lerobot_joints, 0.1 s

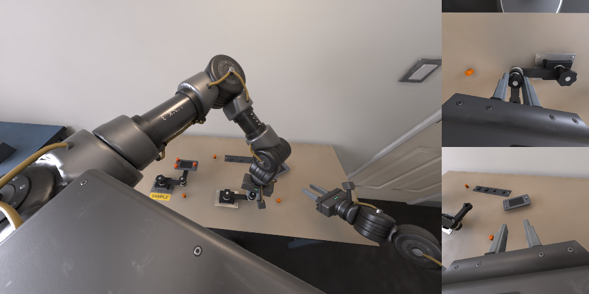R joints 44 59 -80 116 -12 -18 -119, 498 -198 112, 53 62 -57, 77 -64 1, 34. L joints 94 -7 -126 106 -53 -4 -153, 387 7 84, -1 0 -100, -11 99 0, 28. Torso joints 814. Head 25 52. Camera 119 32 704, 56 27 -78, 43 -90 0
{"right_j1.pos": 44.0, "right_j2.pos": 58.9, "right_j3.pos": -79.6, "right_j4.pos": 115.9, "right_j5.pos": -11.9, "right_j6.pos": -17.9, "right_j7.pos": -118.9, "right_grip.pos": 30, "left_j1.pos": 94.4, "left_j2.pos": -7.4, "left_j3.pos": -126.1, "left_j4.pos": 105.7, "left_j5.pos": -53.2, "left_j6.pos": -4.4, "left_j7.pos": -153.4, "left_grip.pos": 25, "t1.pos": 814.3, "pan.pos": 25.2, "tilt.pos": 51.5}

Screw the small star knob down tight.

{"right_j1.pos": 44.0, "right_j2.pos": 58.9, "right_j3.pos": -79.6, "right_j4.pos": 115.9, "right_j5.pos": -11.9, "right_j6.pos": -17.9, "right_j7.pos": -118.9, "right_grip.pos": 30, "left_j1.pos": 94.4, "left_j2.pos": -7.4, "left_j3.pos": -126.1, "left_j4.pos": 105.7, "left_j5.pos": -53.2, "left_j6.pos": -4.4, "left_j7.pos": -153.4, "left_grip.pos": 39, "t1.pos": 814.3, "pan.pos": 25.2, "tilt.pos": 51.5}
